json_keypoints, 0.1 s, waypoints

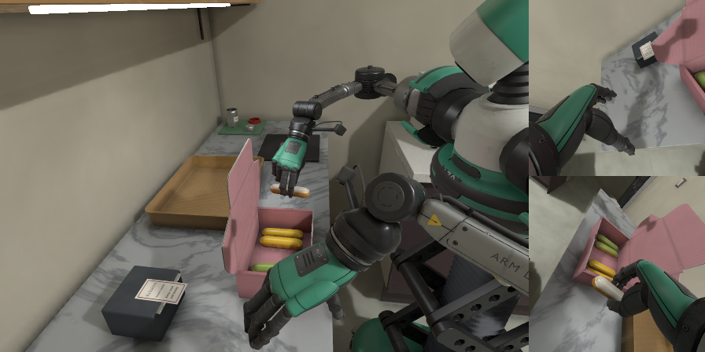R 440 -190 117, 13 -3 -99, 46 89 4, 23, tips 15 26 125, 24 65 126, 6 64 126, -10 41 60, -21 40 54. L 485 257 184, 1 0 -100, -100 -5 -1, 96, tips 15 12 123, 21 -106 124, 4 -106 125, -13 -107 122, -28 -104 102. Base. Camera 523 535 564, -2 -88 -48, -100 5 -5
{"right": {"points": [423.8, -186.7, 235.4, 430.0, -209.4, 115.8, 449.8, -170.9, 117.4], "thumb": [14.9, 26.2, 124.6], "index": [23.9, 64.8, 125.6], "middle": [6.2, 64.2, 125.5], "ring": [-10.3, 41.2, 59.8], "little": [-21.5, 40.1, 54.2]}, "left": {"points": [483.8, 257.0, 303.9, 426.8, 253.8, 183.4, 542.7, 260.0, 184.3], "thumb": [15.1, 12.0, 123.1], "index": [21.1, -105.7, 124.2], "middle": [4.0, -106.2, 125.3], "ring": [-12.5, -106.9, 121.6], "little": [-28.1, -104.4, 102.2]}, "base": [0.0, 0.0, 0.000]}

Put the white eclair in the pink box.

{"right": {"points": [457.0, -70.3, 231.6, 470.4, -82.7, 112.2, 477.4, -54.9, 113.5], "thumb": [15.2, 32.5, 123.4], "index": [23.8, 63.4, 125.0], "middle": [6.1, 60.8, 124.2], "ring": [-10.0, 41.0, 60.3], "little": [-20.7, 40.0, 54.6]}, "left": {"points": [483.7, 257.2, 303.6, 426.7, 253.8, 183.2, 542.5, 260.1, 184.0]}, "base": [0.5, 0.0, 0.000]}
